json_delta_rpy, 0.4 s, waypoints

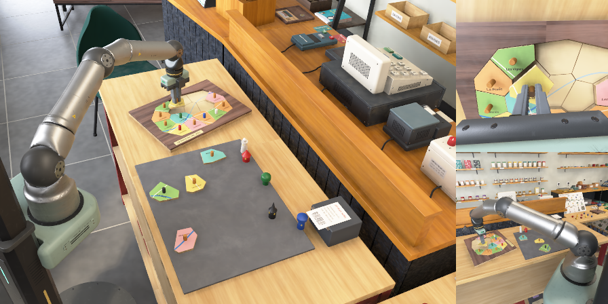R 733 40 68, 0 0 -100, 96 -28 0, 10. Base. Camera -535 -923 1134, 66 37 -65, 50 -87 1

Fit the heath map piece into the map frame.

{"arm": {"position": {"x": 1.6, "y": 1.2, "z": -1.5}, "rotation": {"roll": 0.1, "pitch": -0.2, "yaw": -0.8}, "grip": 0.00}, "base": {"forward": -0.1, "left": -0.2, "turn_left": 0.0}}
